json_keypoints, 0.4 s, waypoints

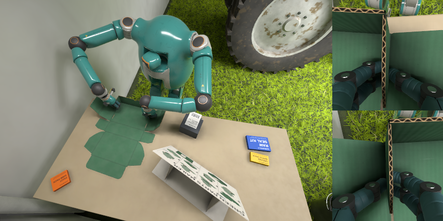R 390 -198 29, -21 4 -98, -14 99 7, 0, tips 0 -7 144, 12 7 146, -12 7 146. L 348 59 26, -20 -10 -97, -17 98 -7, 0, tips 0 7 144, 12 -7 146, -12 -6 146. Base. Camera 787 402 898, -50 -25 -83, -44 90 0
{"right": {"points": [415.0, -203.2, 146.4, 391.1, -208.3, 28.5, 388.3, -188.6, 29.9], "thumb": [0.0, -7.1, 144.1], "index": [11.5, 7.4, 145.7], "middle": [-11.5, 7.0, 146.5]}, "left": {"points": [371.2, 71.6, 142.7, 345.9, 69.0, 25.0, 349.3, 49.4, 26.4], "thumb": [0.0, 7.4, 144.1], "index": [11.5, -7.2, 145.9], "middle": [-11.5, -6.4, 146.5]}, "base": [0.0, 0.0, 0.000]}

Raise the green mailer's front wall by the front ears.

{"right": {"points": [389.0, -207.9, 152.7, 385.9, -210.3, 32.3, 382.8, -190.6, 33.7], "thumb": [0.0, -8.3, 144.3], "index": [11.5, 8.4, 145.8], "middle": [-11.5, 8.0, 146.5]}, "left": {"points": [346.0, 66.7, 150.3, 341.0, 68.7, 30.0, 344.2, 49.0, 31.2], "thumb": [0.0, 8.4, 144.1], "index": [11.5, -8.3, 146.0], "middle": [-11.5, -7.5, 146.5]}, "base": [-0.2, -0.1, 0.000]}
